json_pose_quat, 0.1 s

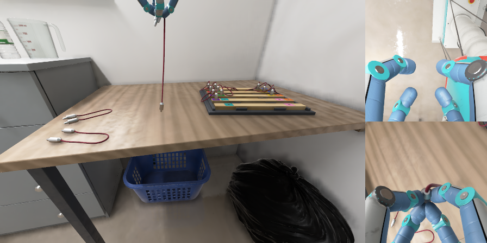R 528 -59 278, 65 -3 -76, -76 -4 -65, 2, tips 0 -11 120, 14 0 121, 0 4 116, -5 0 117. L 232 280 309, -17 0 -99, 70 -71 -12, 34, tips 0 24 123, 24 0 123, 0 -24 123, -24 0 123. Base. Head -14 29. Camera 166 -22 204, 85 -22 -48, -25 -97 0
{"right": {"position": [0.528, -0.059, 0.278], "rotation": [0.233, -0.673, 0.653, -0.260], "gripper": 0.002, "thumb": [0.000, -0.011, 0.120], "index": [0.014, 0.000, 0.121], "middle": [0.000, 0.004, 0.116], "ring": [-0.005, 0.000, 0.117]}, "left": {"position": [0.232, 0.280, 0.309], "rotation": [0.032, -0.920, -0.382, 0.078], "gripper": 0.034, "thumb": [0.000, 0.024, 0.123], "index": [0.024, 0.000, 0.123], "middle": [0.000, -0.024, 0.123], "ring": [-0.024, 0.000, 0.123]}, "base": [0.000, 0.000, 0.000], "head": [-0.251, 0.498]}

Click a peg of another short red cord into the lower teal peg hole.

{"right": {"position": [0.522, -0.061, 0.254], "rotation": [0.221, -0.764, 0.532, -0.289], "gripper": 0.000, "thumb": [0.000, 0.009, 0.105], "index": [-0.019, 0.000, 0.092], "middle": [0.000, -0.018, 0.097], "ring": [0.018, 0.000, 0.097]}, "left": {"gripper": 0.035, "index": [0.024, 0.000, 0.124], "middle": [0.000, -0.023, 0.123], "ring": [-0.024, 0.000, 0.124]}}
